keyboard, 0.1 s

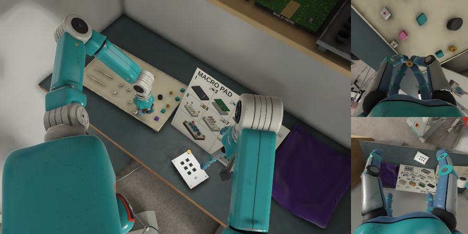R 163 686 268, 0 100 0, -26 0 97, 126, tips 0 -73 123, 72 0 123, 0 72 123, -72 0 123. L -85 1167 671, -1 100 1, 44 -1 90, 10, tips 0 12 122, 12 0 123, 0 -11 123, -11 0 123. Base. Camera 1245, 3 88 48, 100 -4 0

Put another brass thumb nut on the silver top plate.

L> d3 s14 q2 x10
